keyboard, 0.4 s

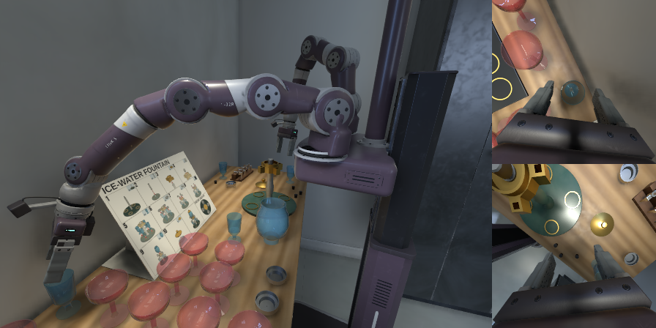R 200 283 1104, -14 98 -11, -56 1 83, 74. L -423 369 402, -34 91 -26, -61 0 79, 74. Base. Camera 507, 0 30 95, 100 -1 0

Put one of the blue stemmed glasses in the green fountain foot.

R> d43 f33 w82 k8 e7 j13
